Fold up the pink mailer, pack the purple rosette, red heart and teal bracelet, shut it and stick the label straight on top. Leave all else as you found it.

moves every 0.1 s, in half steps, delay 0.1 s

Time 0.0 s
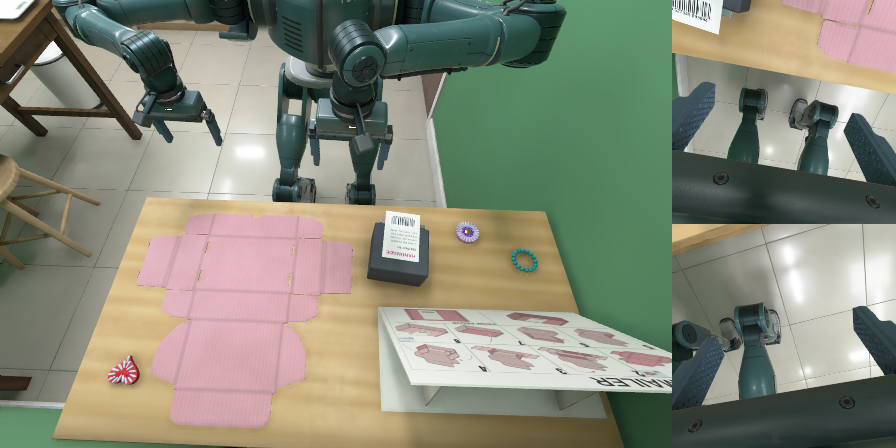C561 R417640384500600500400500506110e362595434 L507617348500600500400500507110e576570377

hold
B500498500
B502494501
B504488502
B505482503
B506477503
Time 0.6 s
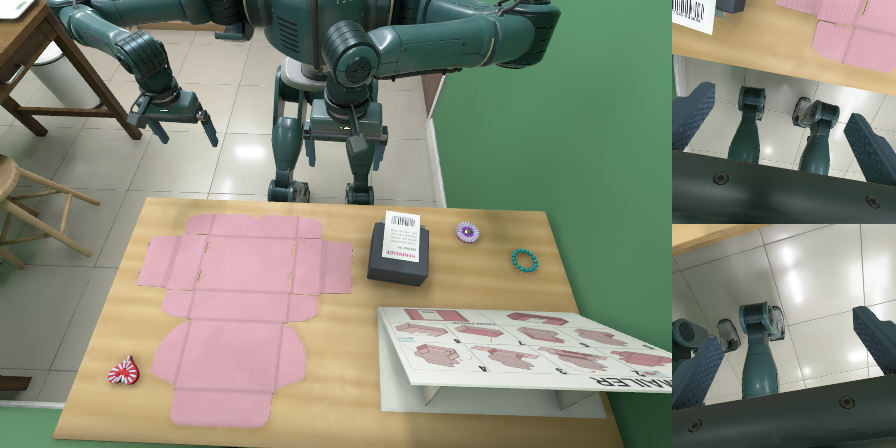C561 R414640383500600500400500506110e359595433 L504617347500600500400500507110e574570376

B508473504
B509469505
B510467505
B510466505
B510465505
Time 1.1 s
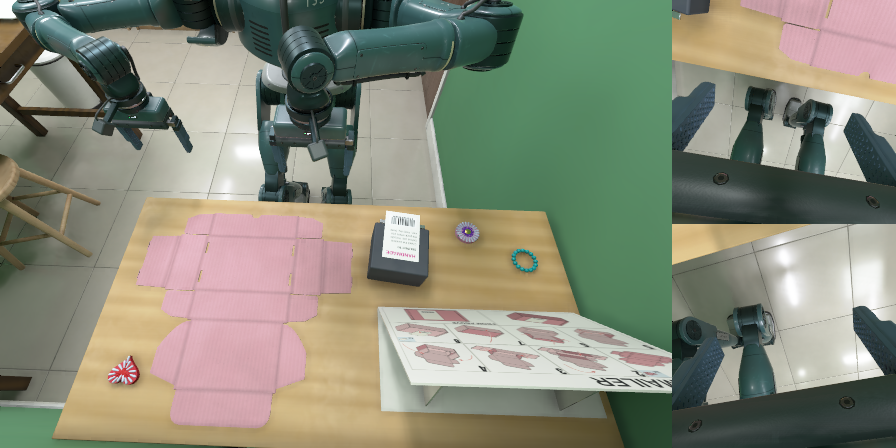C561 R398640378500600500400500504110e344595427 L489616344500600500400500505110e560570374

B510466505
B510468505
B509470505
B508474504
B506479503
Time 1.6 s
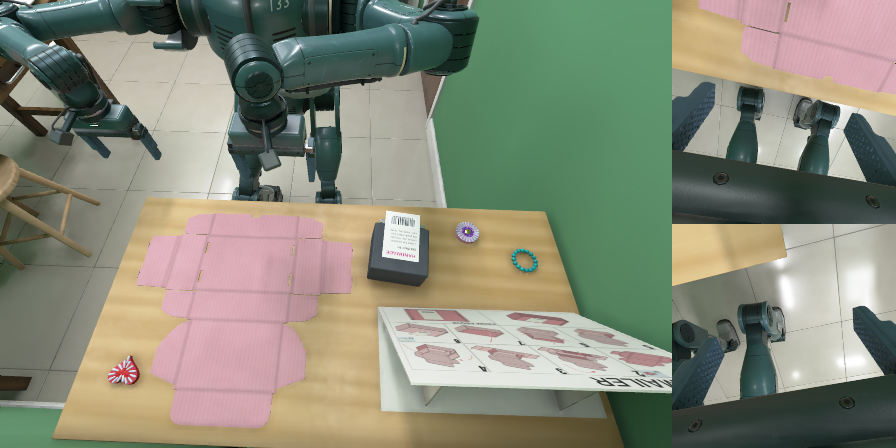C561 R382640372500600500400500502110e326595420 L473617340500600500400500503110e543570371

B505484502
B503489501
hold
hold
hold
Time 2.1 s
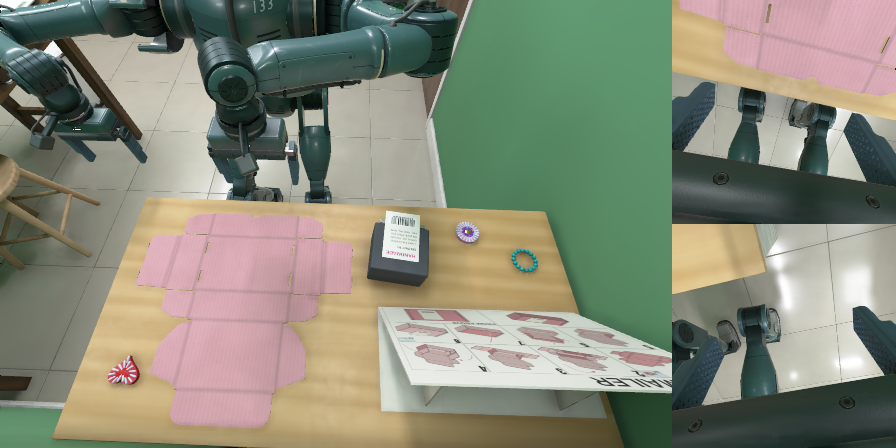C561 R376640370500600500400500502110e318595417 L467617338500600500400500503110e535570370

hold
hold
hold
L498502502502498502500
L493504507505496505500
L485508510508492511500
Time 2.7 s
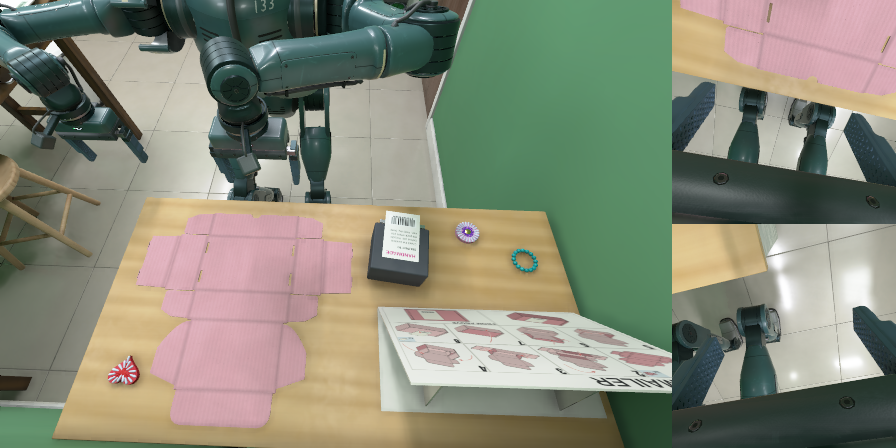C561 R376640370500600500400500502110e319595417 L468617339500600501400500502110e536570370

L478512515513488516500e506508499
L473514522519484519500e508510501
L468512527524480523500e510514500
L460510530528474526500e512518500
L454504531533468529500e514522500
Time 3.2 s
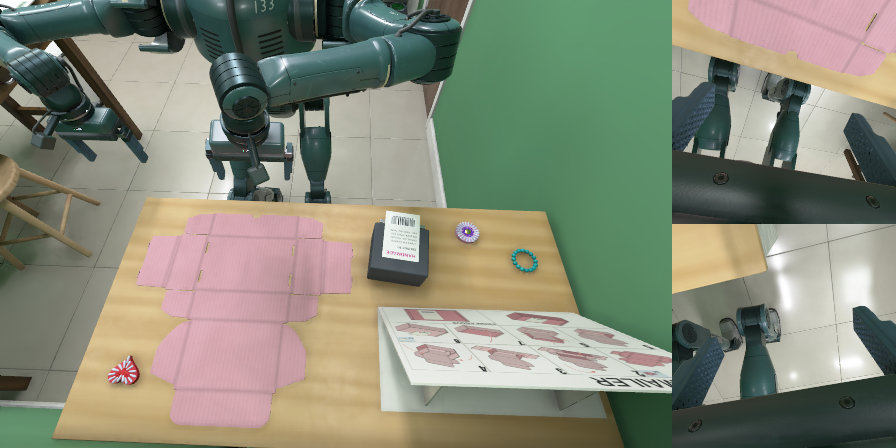C561 R376640370500600500400500502110e319595417 L461620344483598514402485488110e537573370

L450498532539464532500e516530500
L448490530546460534500e518530501
L447482524552454535500e521532503
L446470516558448534500e519530503
L446460504566444533500e521534505
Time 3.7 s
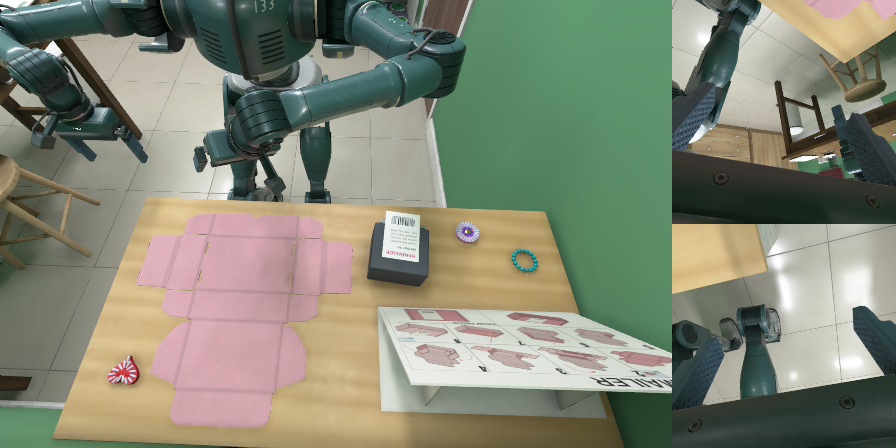C561 R376640370500600500400500502110e319595417 L448618352447576536421471445110e542581370

L450452489574442531500e519532505
L455444472579442530500e517530506
L461440455583440528500e515526506
L467438440589442525500e509514505
L473442427595442524500e507510503
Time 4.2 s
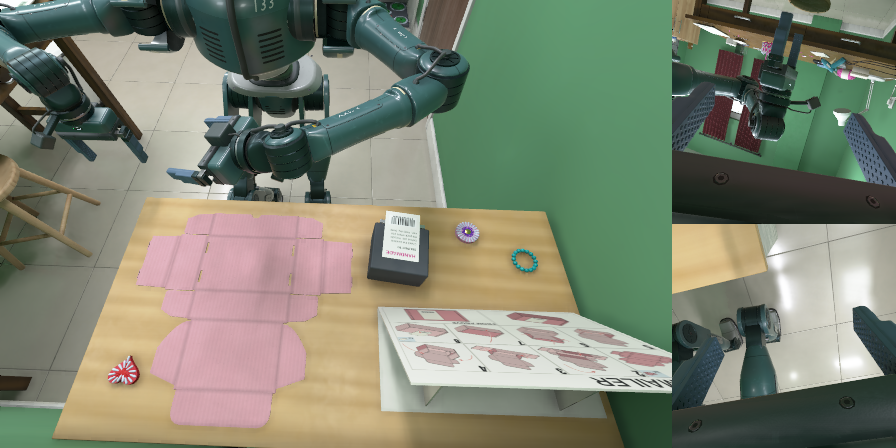C561 R376640370500600500400500502110e319595417 L434604347410529533469512406110e546588371

L477446416596444522500e500500500
L481452412596448520500e496488499
L483466412598450518500e489484496
L485476413599452515500e485476494
L488490421599454513500e479468493
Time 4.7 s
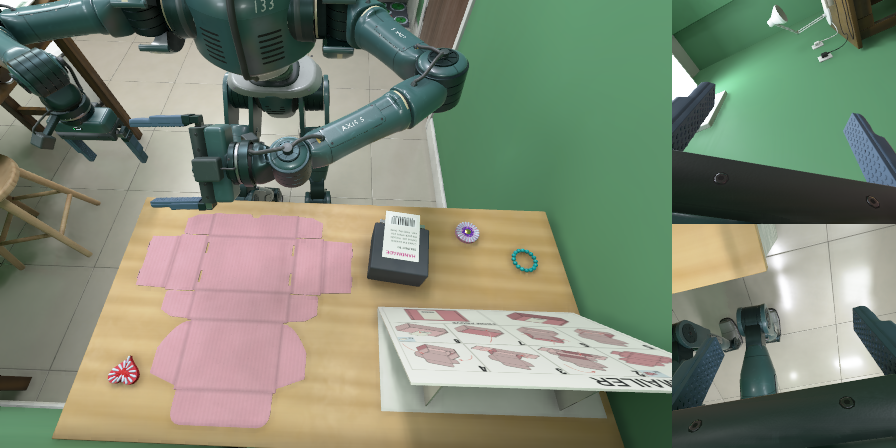C561 R376640370500600500400500502110e319595417 L428591324400498492502585448110e545587371

L491506429599454511500
L497522438599452509500
L503534451594452508500
L509546466592450506500e473458498
L519556479590450505500e476462500
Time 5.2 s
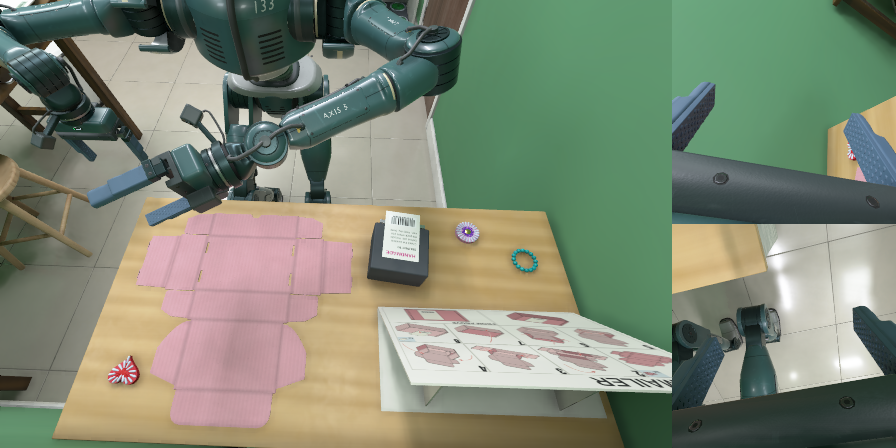C561 R376640370500600500400500502110e319595417 L427595306413516453496592539110e539577369

L529564490587448503500e478464503
L540570500583446500500e481466505
L552572508578444494500e483470505
L565572516574442493500e486476504
L574568521568444492500e495484505
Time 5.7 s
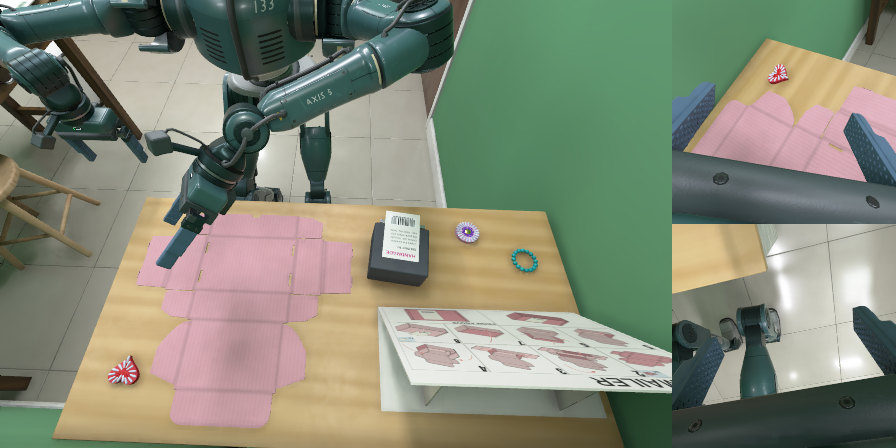C561 R376640370500600500400500502110e319595417 L436612304441559445461538584110e533567370

L579564525563446490500e498492502
L579558528557452489500
L577550531553458488500
L572544532549464489500
L563536531541468492500
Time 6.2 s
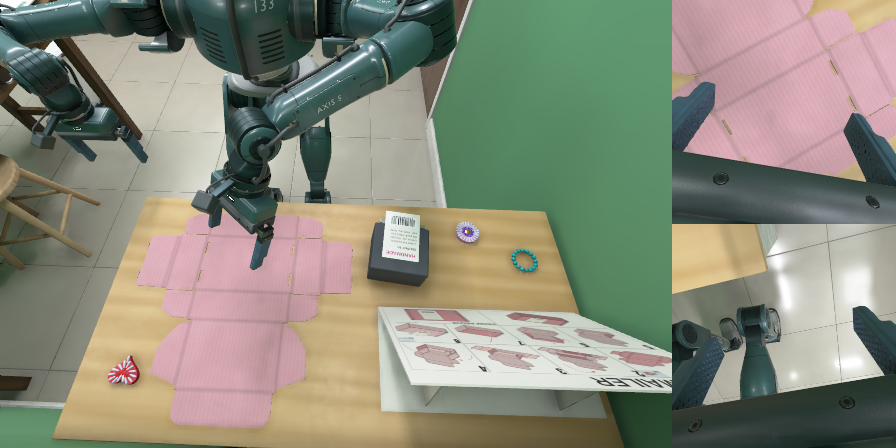C561 R376640370500600500400500502110e319595417 L457629311470590468424498565110e534566371

L555530528535474493500
L547524527531480493500
L536516523526484496500
L527510518520488497500
L520508513516492498500
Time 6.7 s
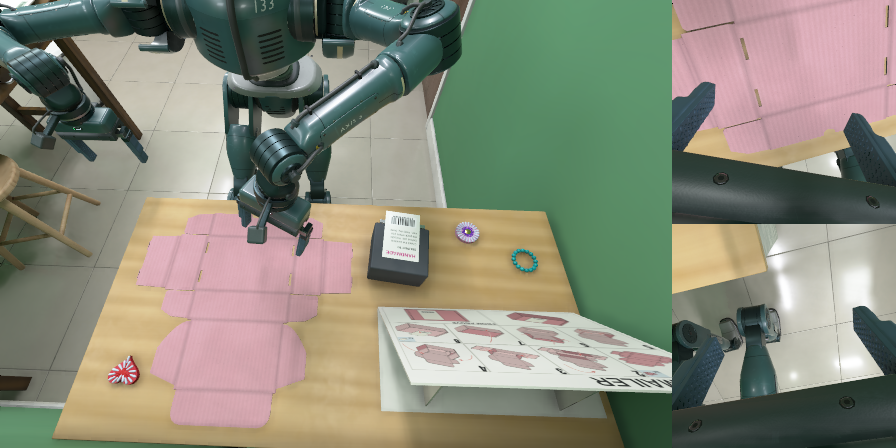C561 R376640370500600500400500502110e319595417 L471636319481598494411485543110e538570371

L511506508510494497500
L505502503
L500500502500500500500
hold
hold
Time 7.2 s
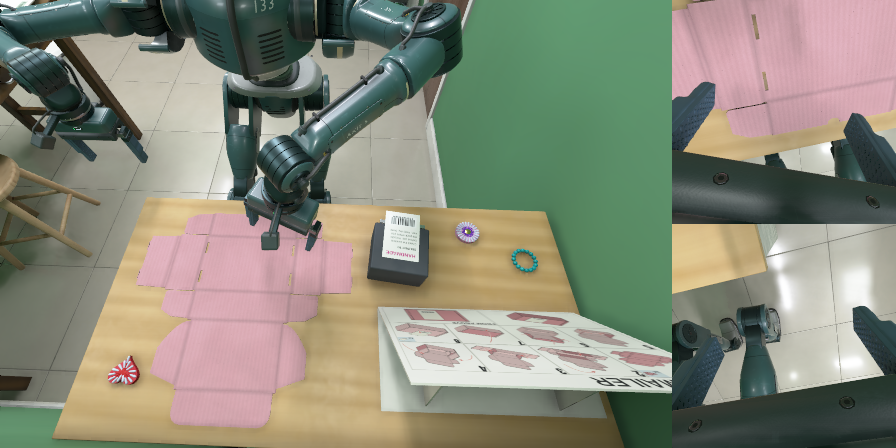C561 R376640370500600500400500502110e319595417 L474638321483599501409484537110e538570371

hold
R506500501500500498500
R516500502501502492500
R529500502504504485500
R541498504505506481500
R555494506506508475500e502496490
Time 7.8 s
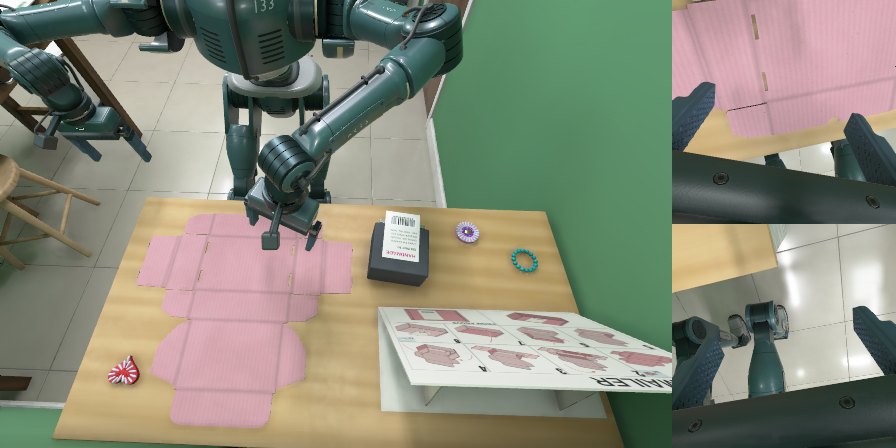C561 R379640370506600501400506504110e319596417 L474638321483598500409484537110e538571371

R568490508509510468500e502492488
R578484510513514464500e504494485
R589476513516518459500e504496485
R597464512519522455500e506492485 Le500500500
R601452511525526452500e508492485 L500500500
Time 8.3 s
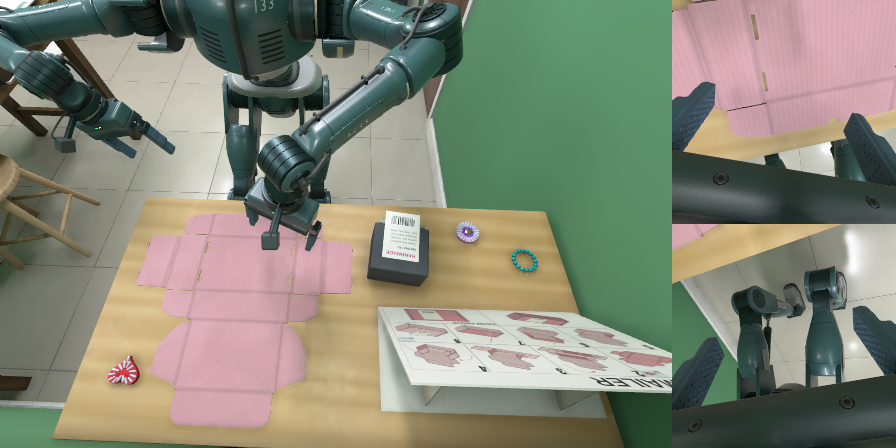C561 R399636373536593509408534517110e320594413 L474638321483598500409484537110e538570371

R602440509531530449500e508492485
R602426503536534446500e509492482
R598414493544538445500e507490483
R590406482552542446500e507486483
R582400467559546447500e509486480
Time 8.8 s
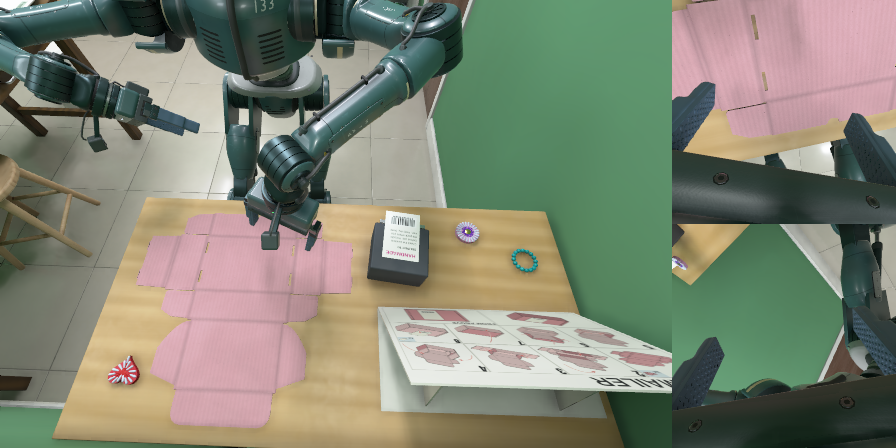C561 R427618374578561516442559556110e322592408 L474637321483598500409484537110e538570371

R570400453565550450500e511484480
R555404435571554451500e513484480
R538416417576556454500e513486480
R524434403581556457500e513480480
R513456397587558461500
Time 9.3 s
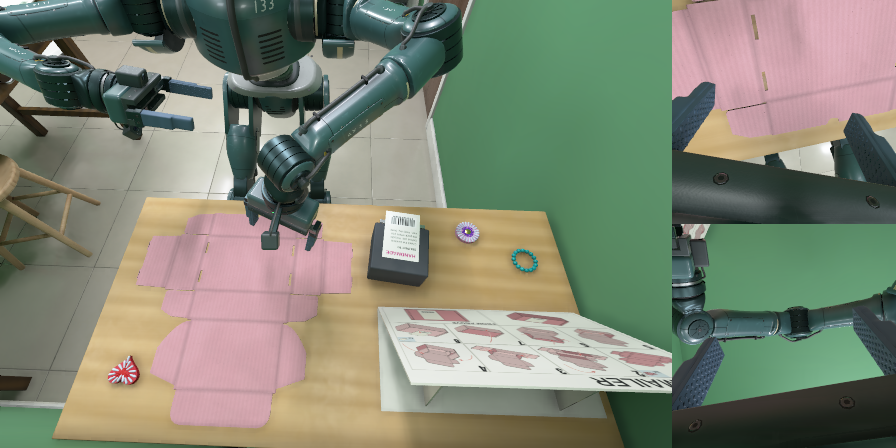C561 R444592359599514495502520598110e326587402 L474637321483598500409484537110e538570371

R501478397595558461500
R491502400602556462500
R484526407602556464500
R480548418602558466500e520488475
R472568435599558471500
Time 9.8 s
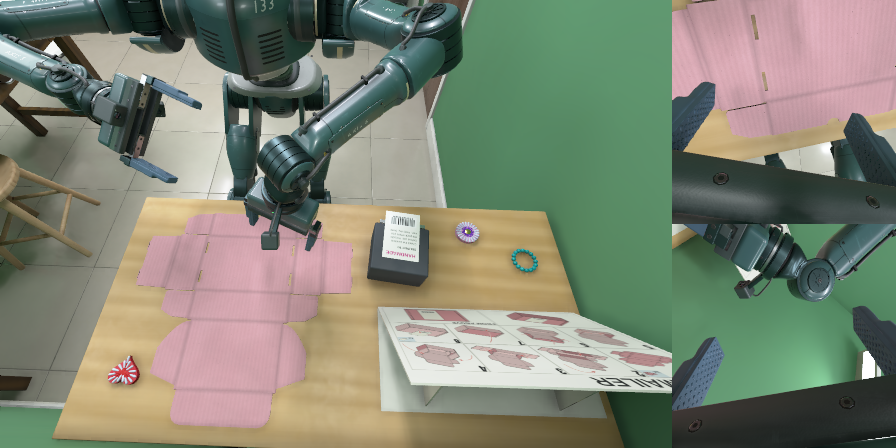C561 R444589332586507450541431560110e331581396 L474638321483598500409484537110e538571371

R467584454595558475500
R464592475590558480500
R465596495587558485500e519486481
R466594513581556488500e523486480
R470586531577556490500e521488481
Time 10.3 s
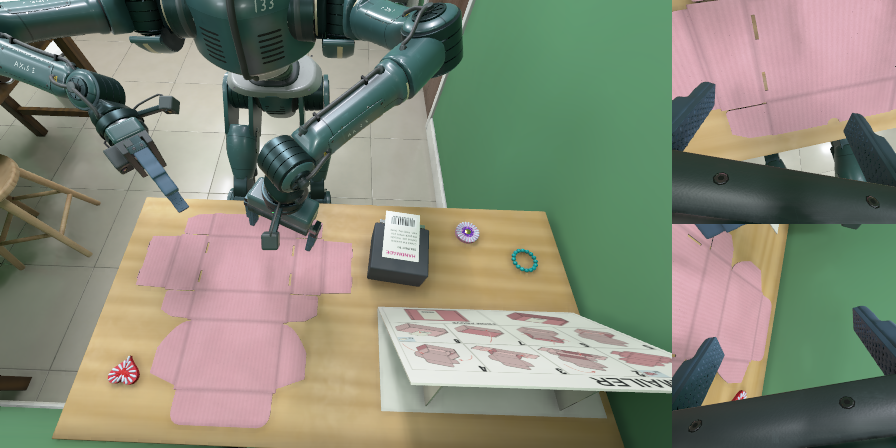C561 R436612322557547433528412462110e336579390 L474638321483598500409484537110e538571371

R475580546574554493500e521490481
R480568554566550496500
R480558558559548499500
R483548561553544502500
R485538559547538505500
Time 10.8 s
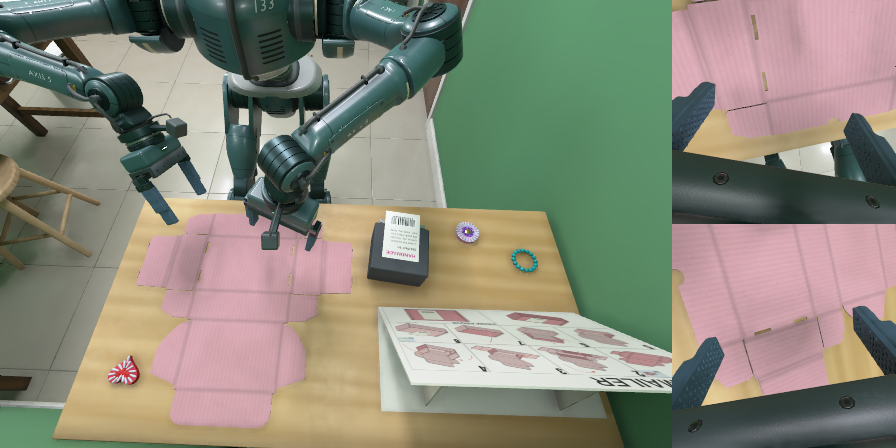C561 R429632334531584455489456411110e341577385 L474637321483598500409484537110e538570371

R486528555539532506500
R487520546531526507500
R490514540525522506500
R492510529519516505500
R495506521513510504500
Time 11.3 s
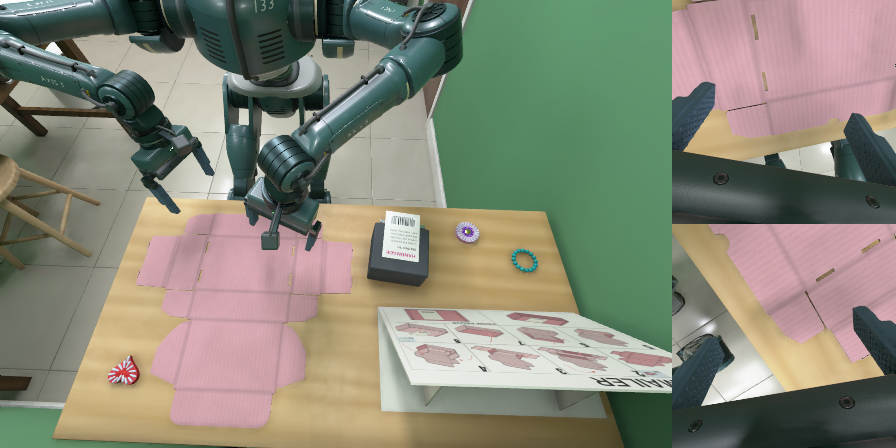C561 R425640348517597480464487408110e345577382 L474638321483598500409484537110e538571371

R498504510507504503500
hold
R500500500
R500500500500500500500
hold
R507502503500498500460 L490506498500502502460
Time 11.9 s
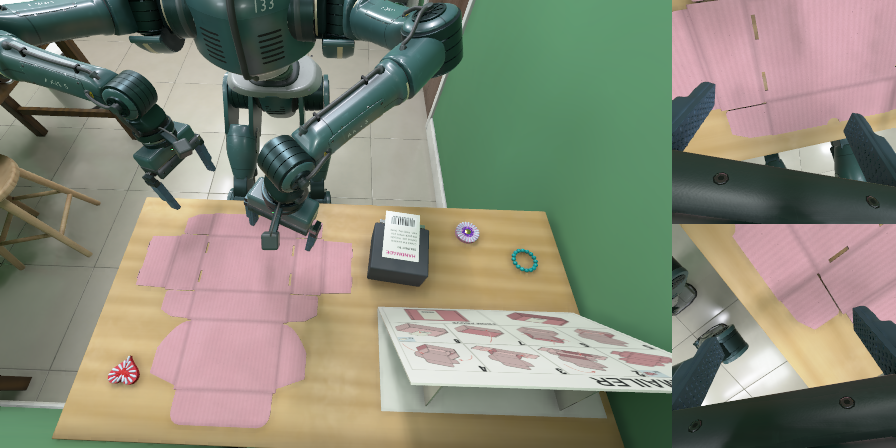C561 R424641351514598486459492409110e346576382 L474638321483598500409484537110e538571371

R520512513496488501460 L456526488500506510460
R534524521492478501460 L424544481497508519460e462534473
R538528525492474499460 L412552477497510521460e453540473
R540528526492472499462 L416554478497510521460
R540528526490474501500 L431558482496508517460
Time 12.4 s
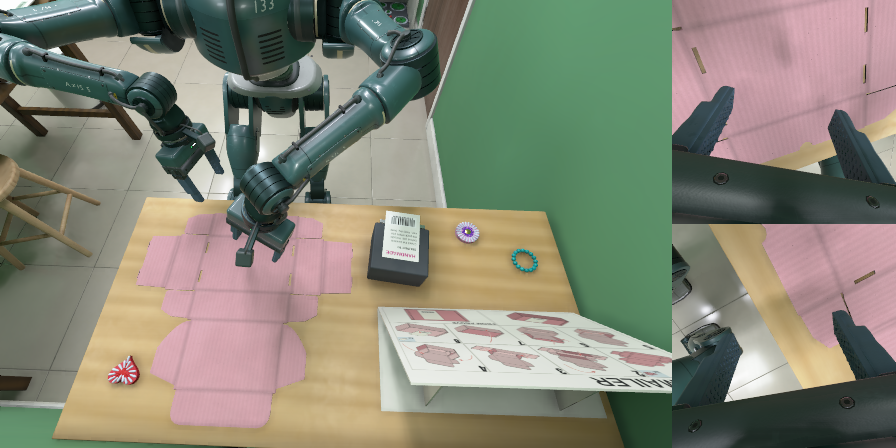C561 R431645356516597483475487404075e349578379 L458647317470595501414473544076e531577366

R540528526490476500500 L452564487498506512460
R534528525490478500500 L475568494499504506460
R527528520488482500500 L491568497498502502460
R521526517486488500500 L498556498498500502460e493528497
R512526512486492502500 L501538506500500500464e496510499
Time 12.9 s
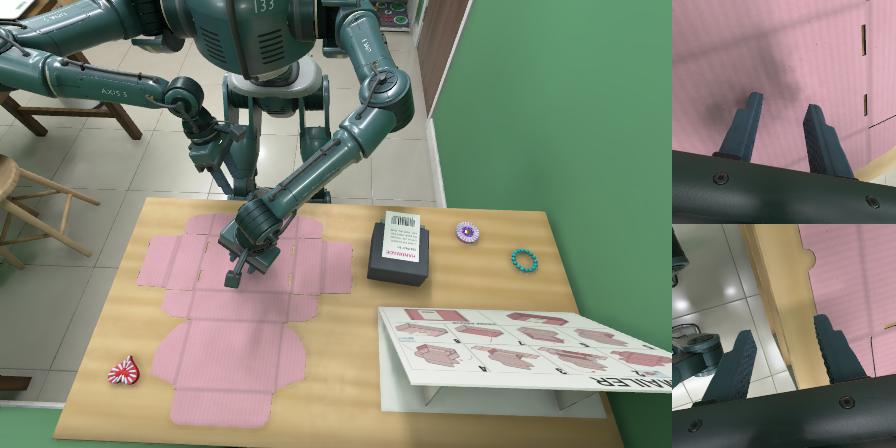C561 R441653362520595476495477403050e356581373 L449665314463593501419467548031e523591362

R503526510484496502500 L500524526500500500500
R499526506486500500500 L497522549
R501514504492500499500 L499520559
L499516559
L501516559
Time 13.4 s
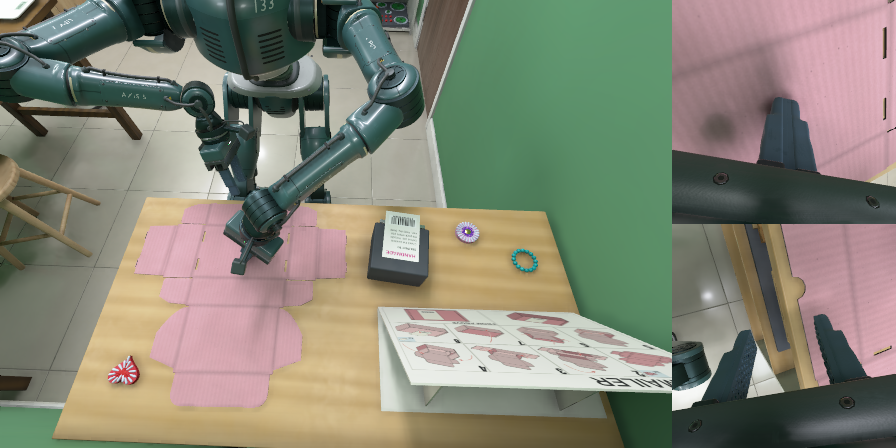C561 R442659365520592466497466406050e360585371 L449666322462592499419467548000e527590363

L503516558
L503516558e511486504
L504516552
L503516536
hold
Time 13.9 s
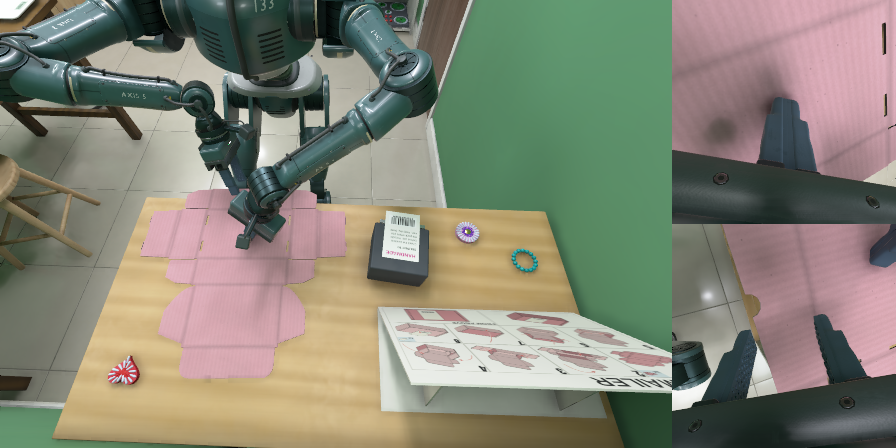C561 R442658364520592466497466406050e360584371 L449666333462592499419467548000e532585365

R500500500
L501516510
R494506503498500500500
R475524512496496501500
R466540513494494499500
R478544499496496499500e483522507
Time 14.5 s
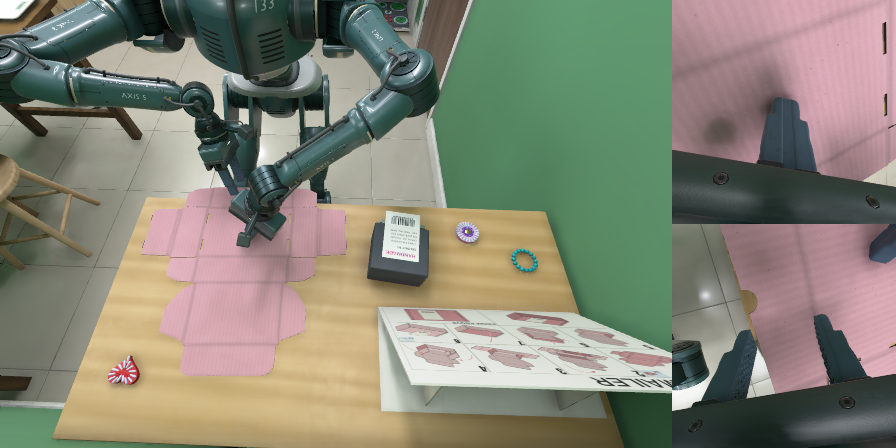C561 R439661366520592465498465406050e358586371 L449666334462592499419466548000e532585365

R494532485e498512500
R499508480
R499486482498500500500
R499472482494500501500
R500464476492500499500
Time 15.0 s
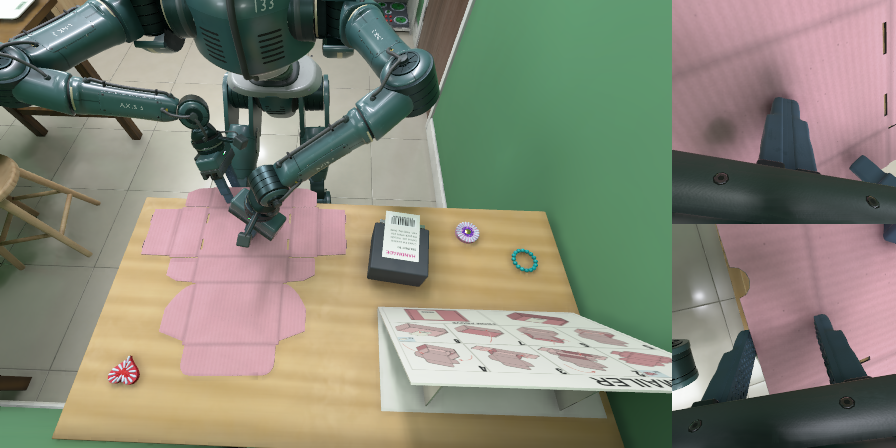C561 R437666363521591463500463407051e356588373 L449666334462592499419467548000e532585365

R501466464487498492500
R501474455483494484460
R495488456487490478460
R491500467488490477460
R491510483494496487460
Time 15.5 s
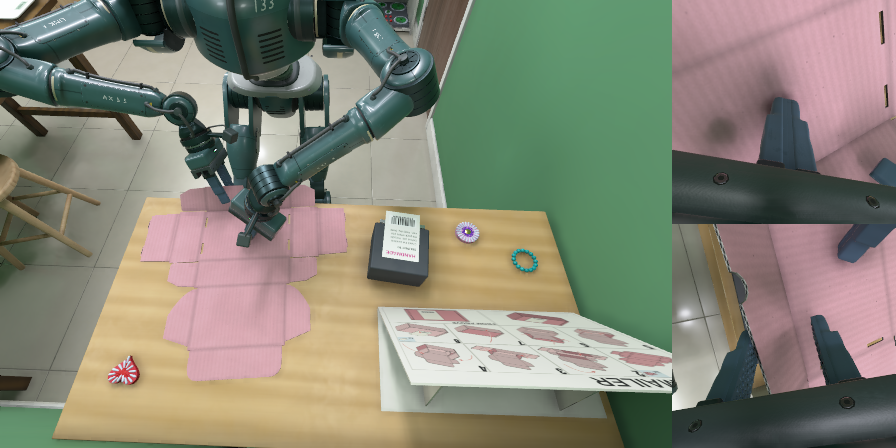C561 R436659357532585457501455411041e348587378 L450666334462592499419467548000e532585365

R493514497499500496500
R497512505
R497510507
R499508508
hold
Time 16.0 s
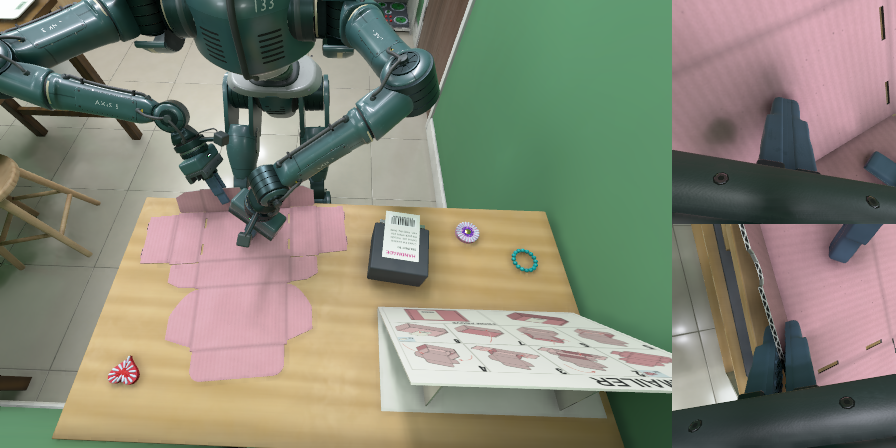C561 R435661356538581455500451413005e343591381 L449666334462592500419467548000e532585365

hold
hold
L485486506504496497500
R497510507512502500500 L474458502504494497540
R496504501528502500500 L490456487502494502540
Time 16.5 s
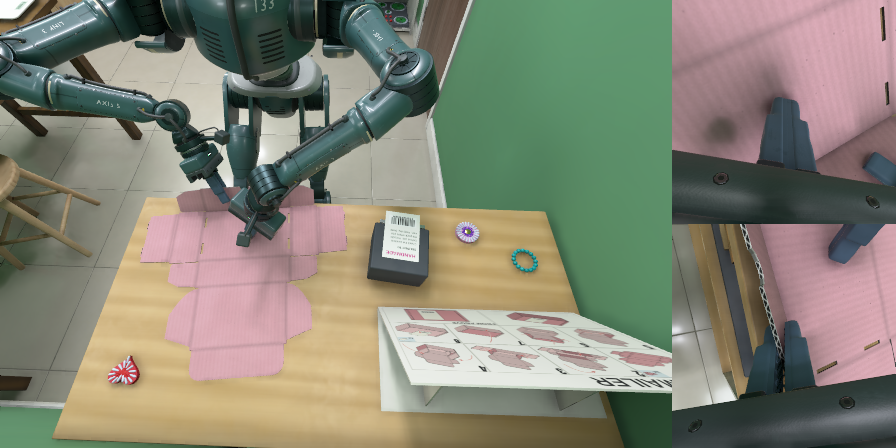C561 R435661356538580454500450413004e343591381 L449665335463593500418467546000e531584365

R493498495547504501500 L522474472504492501540
R494498487557506500500e504474499 L534486471504492501536
R493500483558508497500e501520496 L531490475504494501500e517498507
R491502483562506497500e503552491 L528488473504494501500
R489506479570506497500e517560481 L532488471504494501500
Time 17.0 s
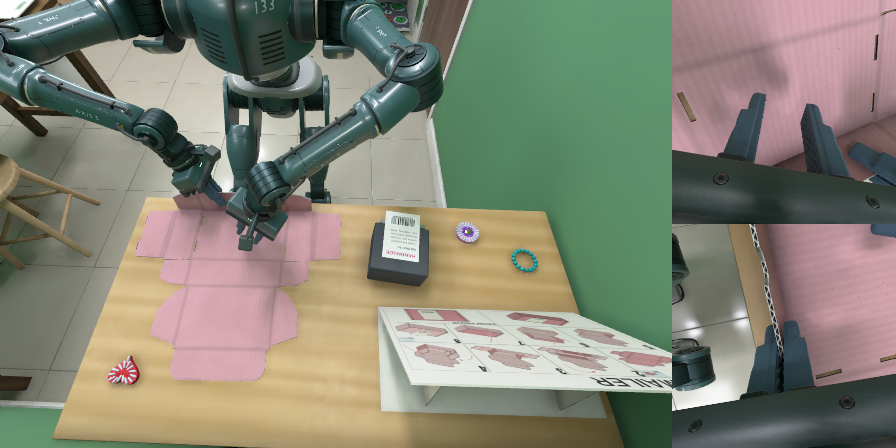C561 R434660353536592487498486401003e345587380 L452658329461592501416464540036e534582366

R490508477576506497500e540552470 L536488468505492503500
R493510479578508494500e553548466 L539488466505492503500
R493510481574506495500 L539486466504492501500
R494510485564504496500 L539486464504492501500
R497508490550502498500 L541488463507492505500
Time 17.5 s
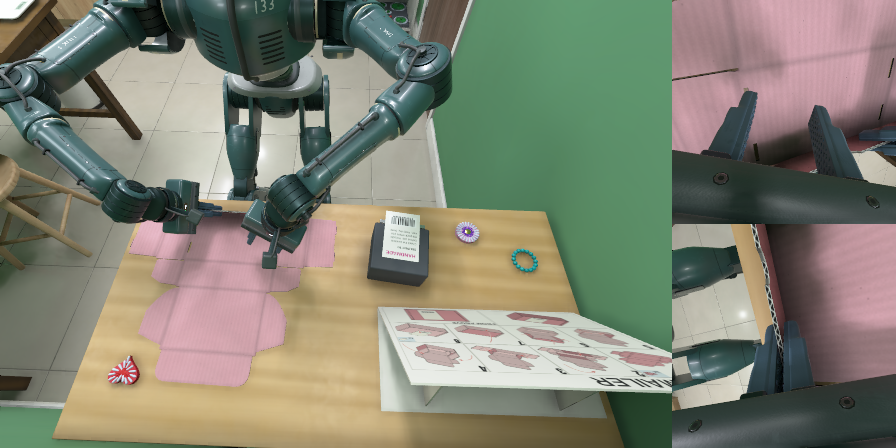C561 R431661347540579546495552415003e356601373 L462654320459591502414461532045e538583368

R499506496528502500500 L541486465507490507500
R500502500502502500500 L542488467507490509500
R499498506470500503500 L538490472508490511500
R499496508444500504500e433450526 L537494474508488513500
R500498510428500507500 L535494475509486517500
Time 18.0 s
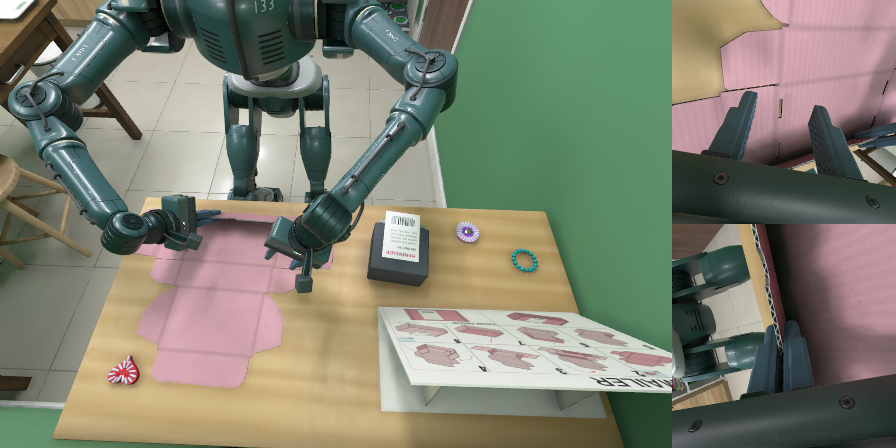C561 R431661346542572555495563422003e360604371 L473651311453588504415453522045e542588369

R500500512422500508500 L535496475509486519500
R498502512424500507500 L537496474509486521500
R500502510436500506500 L535496477509488521500e509516505
R501504504466500501500 L520498487e505508503
R500504502 L505500495501498504500e502506500
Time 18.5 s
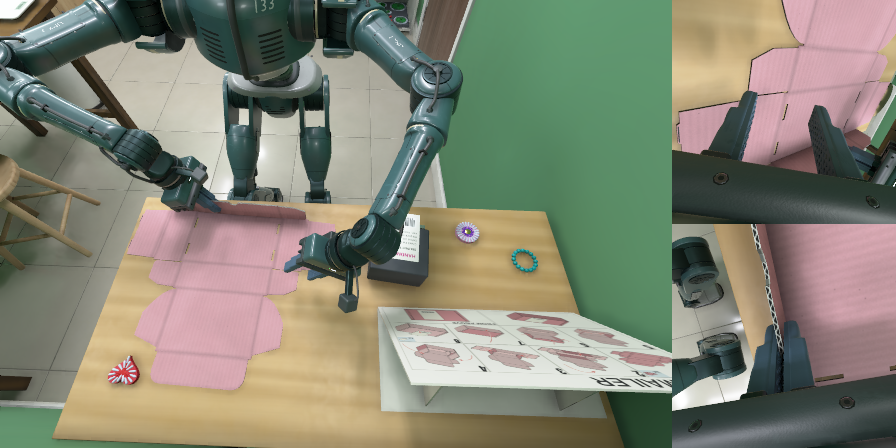C561 R431660350537593496493499400003e344591381 L483649305437578505423437507045e546593370

Le502502502
hold
R500498500496500501500 L496504501
R500482502480500501500 L488512502503500504500
R501462504468500503500 L484522502501500508500
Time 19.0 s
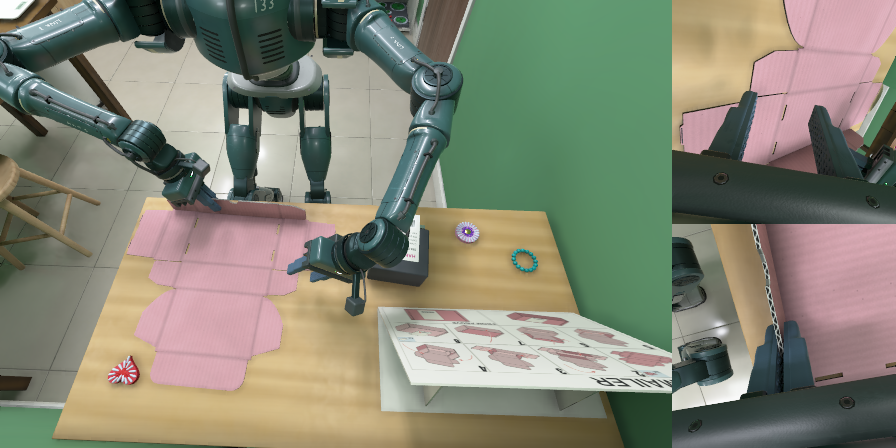C561 R431659350537593491493493400003e343590381 L483649304436576504424435506045e546594371

R501448504472498502500 L490532501501498508500
R500444502482498501500e490468514 L494538499501498508500
R500454502 L490538500499500506500
R500474502498500500500 L480530501499500504500
R500494500 L462514502500500502500
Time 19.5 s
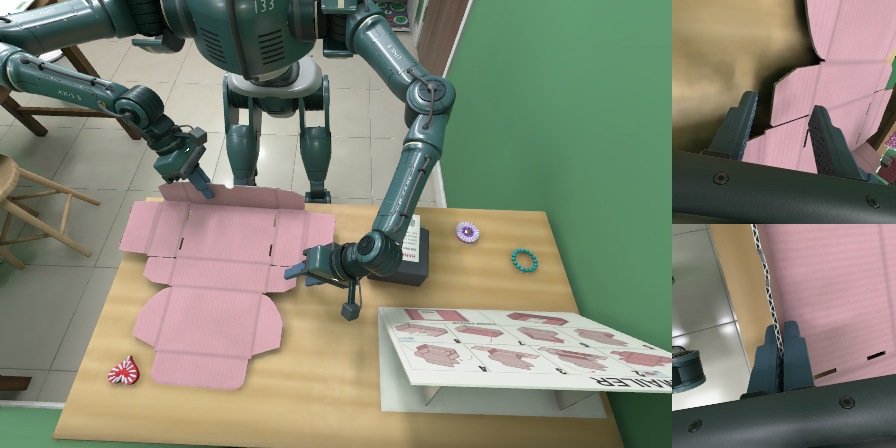C561 R431647351536589472493473404003e340583385 L480658304430572505428430505045e545601370

R500516498504500499500 L452504503e480494491
R499542496518500497500 L462496504
R499560494530500497500 L476492502500500498500
R501560494532500497500 L482490501500500490500
R501548496524500498500 L478484501499500478500
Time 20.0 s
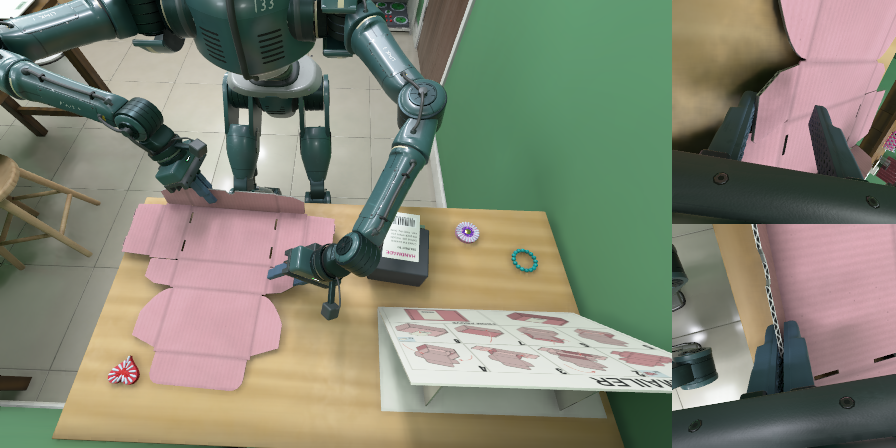C561 R431654350537592483493485401003e341587383 L471659305430571505429430504046e541601368

R500526500512500500500 L466480503497500466500
L458480502498500458500
L452490503497500454500
L448500502497500456500e406450480
L450512502498500460500e401468485
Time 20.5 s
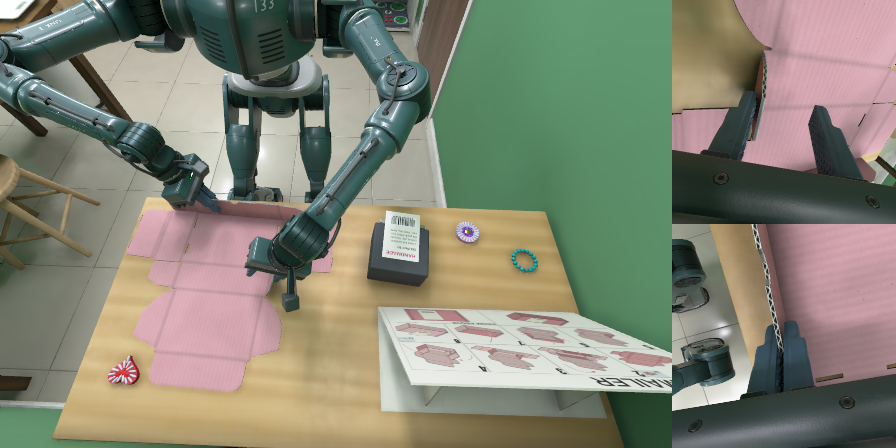C561 R431660350538592493492496400003e343590381 L462655306457590503410457506045e528588363

L454520501497500464500
L462528502498500472500
L470530503499500482500
L480532501499500492500
L486528502500500498500
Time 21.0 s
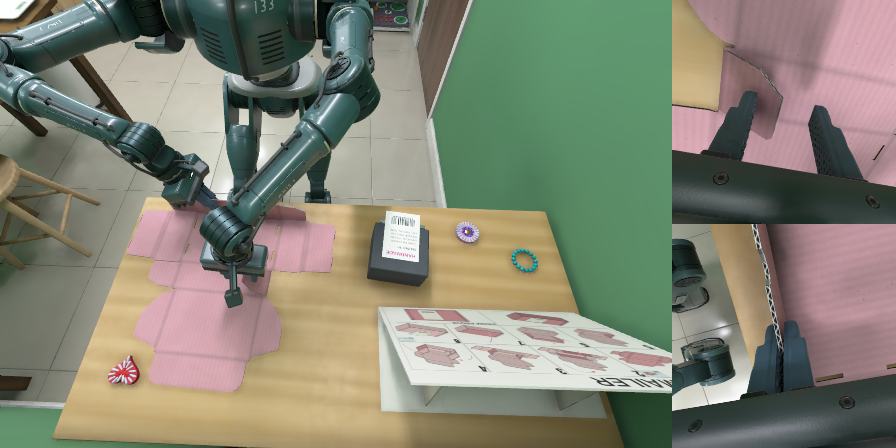C561 R431660350537592493492496400003e343591381 L450660306485599501401485506045e505586361

hold
hold
L500500498
hold
hold
